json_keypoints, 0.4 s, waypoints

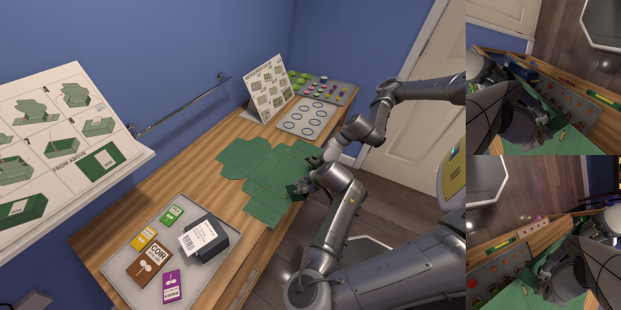R 476 -103 62, 62 -24 -75, -14 91 -40, 0, tips 17 43 134, 24 57 135, 7 56 134, -12 54 131. L 474 103 63, 62 24 -75, 12 91 39, 0, tips 17 -43 134, 26 -57 135, 7 -56 134, -11 -55 130. Base. Camera 346 639 762, 46 -55 -69, -80 -60 -5
{"right": {"points": [401.8, -74.1, 151.9, 477.1, -111.6, 65.7, 474.4, -93.5, 57.8], "thumb": [17.3, 43.0, 133.7], "index": [24.2, 56.7, 134.6], "middle": [6.6, 56.1, 133.9], "ring": [-11.5, 54.2, 130.6]}, "left": {"points": [399.5, 74.5, 152.7, 474.8, 112.4, 66.7, 472.3, 94.2, 58.8], "thumb": [17.3, -43.1, 133.7], "index": [26.0, -56.7, 135.3], "middle": [7.2, -56.3, 134.4], "ring": [-10.8, -54.8, 130.0]}, "base": [0.0, 0.0, 0.000]}

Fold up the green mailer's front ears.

{"right": {"points": [380.5, -77.2, 142.1, 459.3, -126.1, 65.4, 464.6, -107.3, 61.3], "thumb": [20.4, 81.5, 112.6], "index": [20.8, 37.6, 124.8], "middle": [6.3, 48.3, 130.2], "ring": [-11.0, 49.0, 128.7]}, "left": {"points": [378.5, 79.0, 142.6, 457.3, 128.3, 66.1, 462.8, 109.5, 62.2], "thumb": [21.2, -81.5, 111.9], "index": [20.0, -35.7, 124.4], "middle": [6.2, -48.3, 130.9], "ring": [-10.7, -50.9, 128.2]}, "base": [-0.2, -0.2, 0.000]}
